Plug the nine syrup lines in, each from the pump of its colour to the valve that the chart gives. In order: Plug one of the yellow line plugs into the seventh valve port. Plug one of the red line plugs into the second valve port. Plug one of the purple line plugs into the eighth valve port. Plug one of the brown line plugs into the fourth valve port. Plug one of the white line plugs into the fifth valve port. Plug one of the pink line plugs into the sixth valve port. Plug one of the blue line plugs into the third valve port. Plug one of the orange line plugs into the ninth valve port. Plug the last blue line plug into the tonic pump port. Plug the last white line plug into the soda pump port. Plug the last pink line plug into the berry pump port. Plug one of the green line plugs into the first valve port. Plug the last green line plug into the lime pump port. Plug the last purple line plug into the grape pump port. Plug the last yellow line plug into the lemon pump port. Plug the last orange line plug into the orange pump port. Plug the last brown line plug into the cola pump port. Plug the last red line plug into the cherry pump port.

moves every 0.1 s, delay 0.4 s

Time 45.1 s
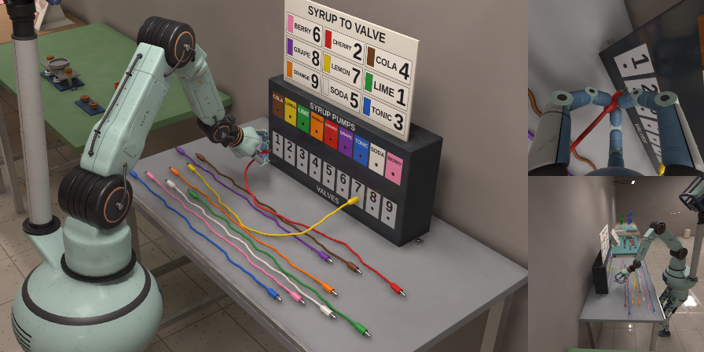C532 R499752692555566552583463459012t500484632i509505631m486508633e445637617

R510507506t500508494i501501501m509490491
R508504506
R506502505
R505500504
R504500503
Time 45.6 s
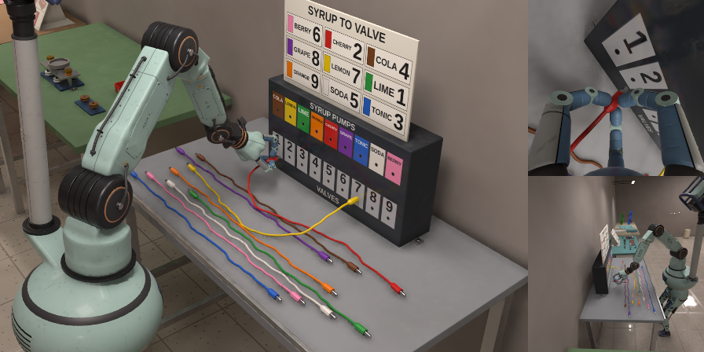C532 R505757692560567544578463449013t500484632i511506632m486508633e447642621

R503500502
R502500501
hold
hold
R503500500499499501500
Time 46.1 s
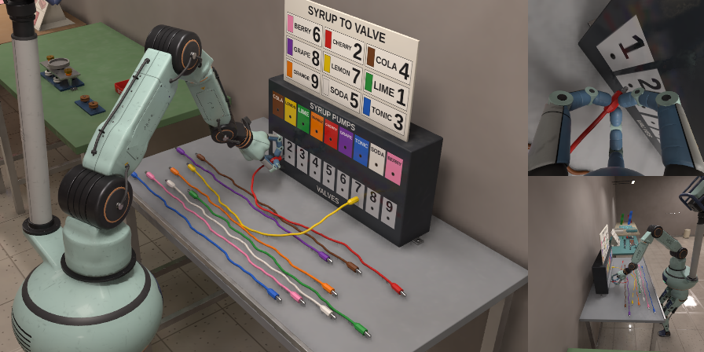C532 R508757694560567544578463449013t500484632i511506632m487508633e448644622

R506501500498498502500
R507501499499497502500
R506501499499497502500
R505501500
R504502501
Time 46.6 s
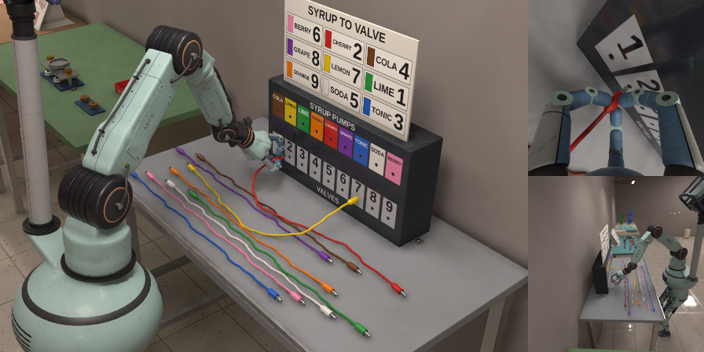C532 R509758694558569544579464451013t500484632i511506632m487508633e449644622

R503502502
R503501502
R503500502
R503499502t500509494
R502500502t500508494
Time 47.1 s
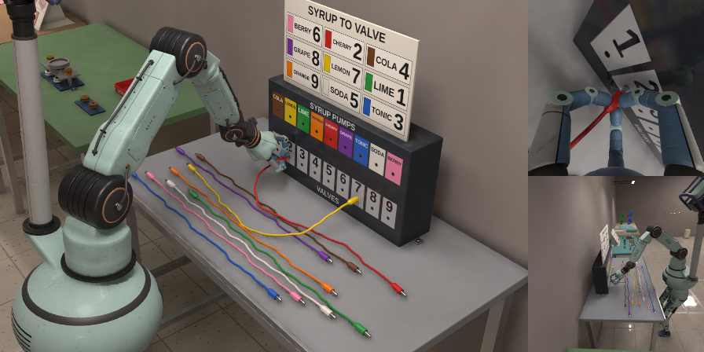C532 R512759694556570544581465453013t500484632i511506632m487508633e451645621

Rt500509494
Ri498499500m511489490
Rt500511493i497498499m512488489
Rm512488488
R502500502501500499500t500510493m511488489
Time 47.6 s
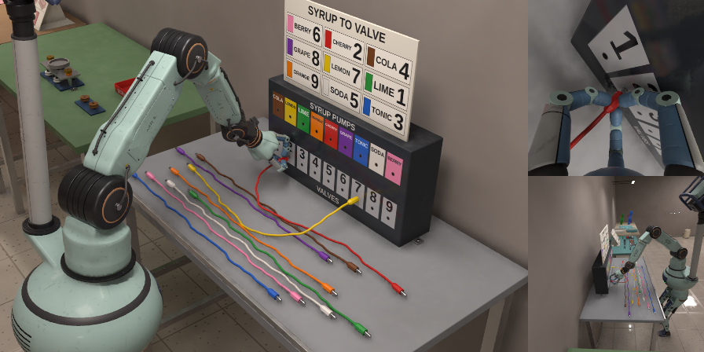C532 R512759695556570544581465453013t500484632i511506632m487508633e451645621

R503500502502500497500
R504500502503501495500
R504500503504501494500
R504501503505500493500
R503500502505500493500
R503499502504500496500
Ri499499500
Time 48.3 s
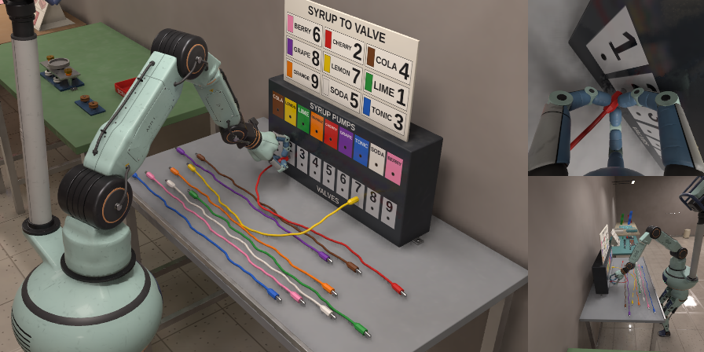C532 R513758695560566546579462452013t500484632i510505632m486507633e451647623

hold
hold
R501500500t500505497m506494495
R499501499t500500499i500500499m501500500
R498501499501499500500t500498500i502501500m498501500
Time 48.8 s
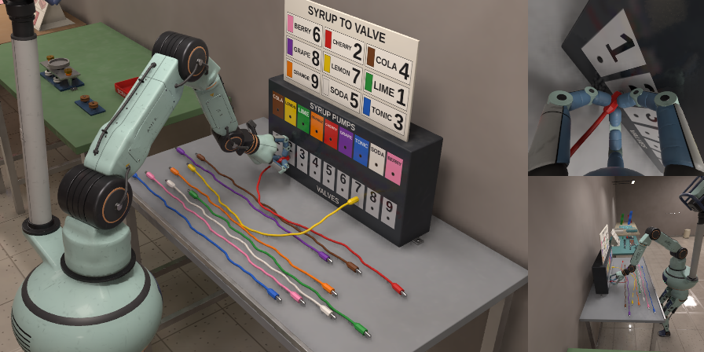C532 R514758696563559550577460450012t500484632i510505632m486507632e452648623

R499501499501499499500t500496500i504503500m496502500
R500502499504500493500t500492501i509506501m493503500
R499503499509501488500t500492501i508505501
R499504499511501486500t500497500i506504501m497502500
R499503499512501485500t500501500
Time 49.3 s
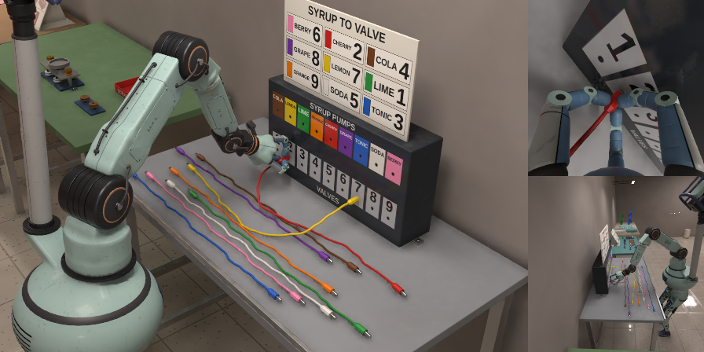C532 R513758696564558551577460450016t500482632i511506631m485508632e452648623

R498503499512500484500
R498504499511500485500
R499503500507500491500i501500500
hold
hold
